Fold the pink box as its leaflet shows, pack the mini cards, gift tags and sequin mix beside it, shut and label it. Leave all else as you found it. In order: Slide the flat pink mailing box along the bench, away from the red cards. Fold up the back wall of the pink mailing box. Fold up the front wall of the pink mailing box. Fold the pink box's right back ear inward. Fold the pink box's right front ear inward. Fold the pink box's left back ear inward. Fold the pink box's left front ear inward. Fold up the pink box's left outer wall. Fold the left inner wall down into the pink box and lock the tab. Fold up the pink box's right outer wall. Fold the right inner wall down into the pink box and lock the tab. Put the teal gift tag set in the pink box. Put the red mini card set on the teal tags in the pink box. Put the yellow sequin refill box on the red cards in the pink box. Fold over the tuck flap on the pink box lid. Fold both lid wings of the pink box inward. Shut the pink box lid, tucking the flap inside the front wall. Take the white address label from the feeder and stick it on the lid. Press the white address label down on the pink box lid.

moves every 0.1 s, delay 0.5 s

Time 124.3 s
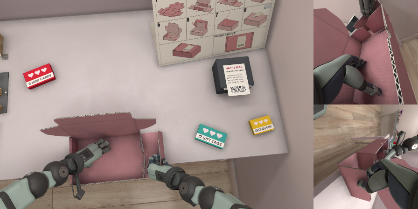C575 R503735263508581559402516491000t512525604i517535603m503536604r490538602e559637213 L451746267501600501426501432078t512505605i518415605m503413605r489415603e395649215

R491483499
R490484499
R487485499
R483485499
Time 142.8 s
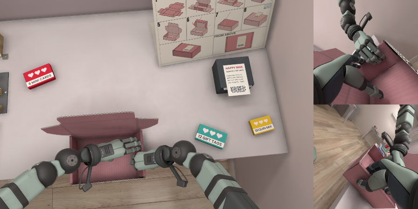C575 R490738261484599500402484489014t515526604i517553605m503553605r490553602e550649222 L475733270530595511410532470081t513511603i518410604m505406604r489410603e398656218

L473493496495487509500t500492502i500504501
L466499495494484510500t500498501i500501500m502497499r500499499
L465503495494484510500t500498501m501499499r500500499
L468509496494484510500t500502499
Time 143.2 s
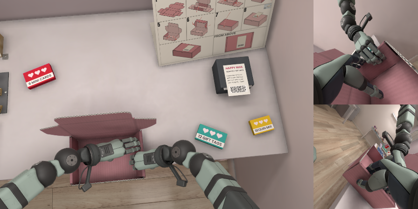C575 R489738261484599499402484489014t516526604i517553606m503553606r490553602e550649222 L474732271528596510410530469081t513511603i518411604m502412606r489410603e398655218

L472517496494484510500t500501500
L478525497496488507500
L483529498498492505500
L491527499
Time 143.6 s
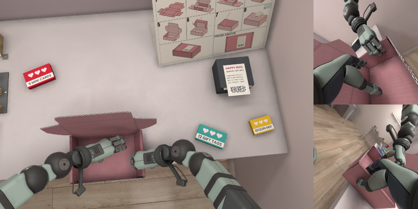C575 R489738261484599499402484489014t516526604i518553606m503553606r490553602e550648222 L461731269512599506416514448077t513506605i517418606m503413606r489413602e393645213

L497522499
L500516499500500500500
L500512499
L499511498i500495499m500500501
